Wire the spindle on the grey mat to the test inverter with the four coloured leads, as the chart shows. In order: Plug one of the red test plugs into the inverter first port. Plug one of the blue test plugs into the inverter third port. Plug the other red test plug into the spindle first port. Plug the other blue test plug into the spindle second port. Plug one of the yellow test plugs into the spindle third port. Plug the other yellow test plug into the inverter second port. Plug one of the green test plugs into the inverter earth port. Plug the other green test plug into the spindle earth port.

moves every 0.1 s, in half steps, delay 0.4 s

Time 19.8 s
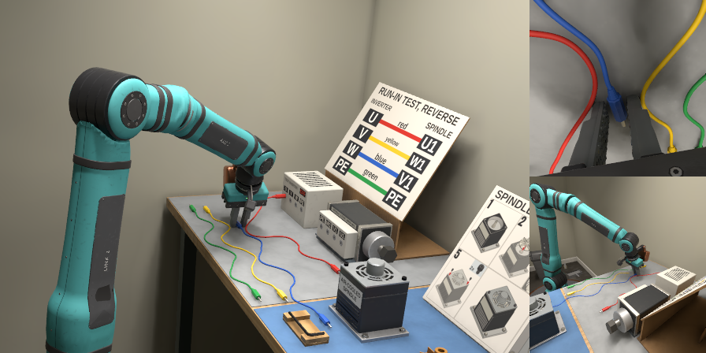C517 R501681702487594533407500463019

R501492498
R501484498
R499470497
R499458497500502500500
R500450500500510500500
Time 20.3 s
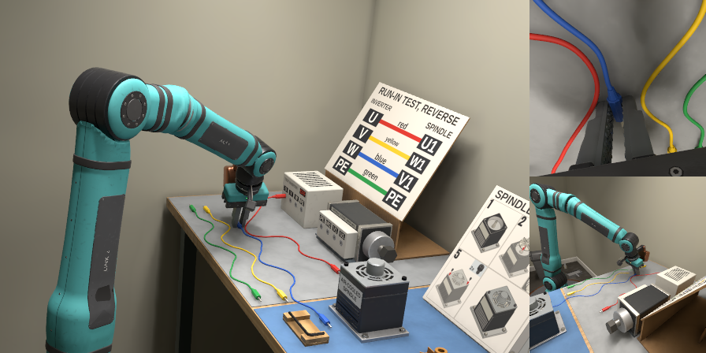C517 R501681701487594533407500463011

R502448501500520500500
R507448503500536500500
R513450505500550500500
R521454512500560500500
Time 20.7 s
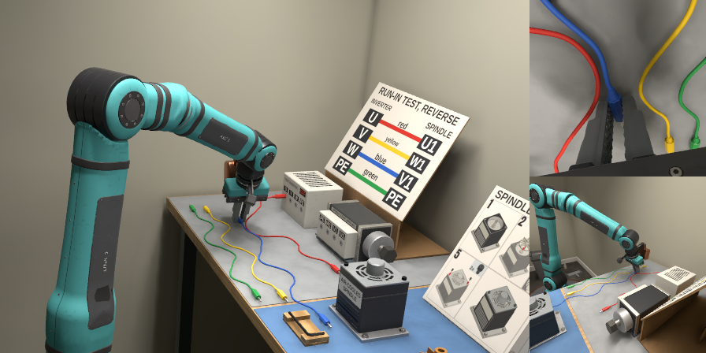C517 R501676701487594533407500464011

R529462518500564498500
R536474522500566498500
R542482522502566498500
R545488524502566500500
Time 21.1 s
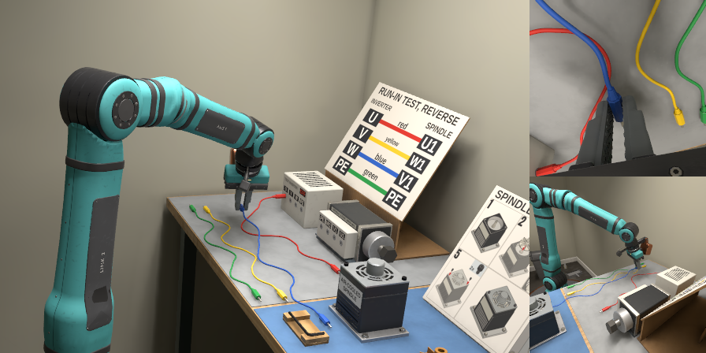C517 R503668702495594534401500485011

R544492524502566500500
R545496524500566500500
R545498525499566498500
R543508520499566498500
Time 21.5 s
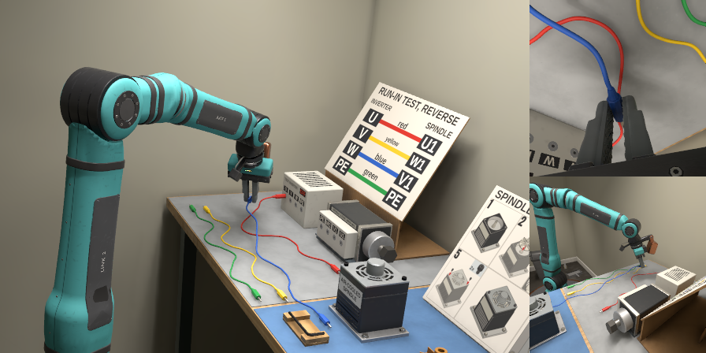C517 R510664707510594534404500530011

R540516519501566497500
R534526513502566499500
R530530510501562499500
R523526503500552500500
